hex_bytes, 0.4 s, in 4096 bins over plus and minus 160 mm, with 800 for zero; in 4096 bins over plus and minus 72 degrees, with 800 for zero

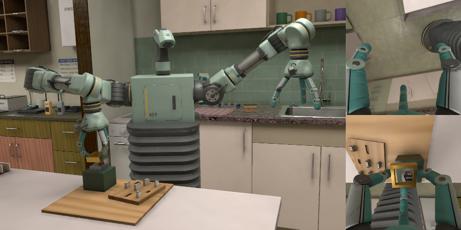R -267 325 1188, 7 100 2, -59 3 81, 47, tips 0 -35 146, 32 19 146, -18 12 144. L 423 173 1201, 0 100 0, -100 0 6, 142, tips 0 82 147, 71 -41 147, -71 -41 147. Camera 463, -1 16 99, 100 3 0

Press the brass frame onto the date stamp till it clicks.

7BE8DF8717FC7FA7C7C7280D7FC7F97FA8097F47E17FF8027FF8057FE800800800000800800800800800800800800800
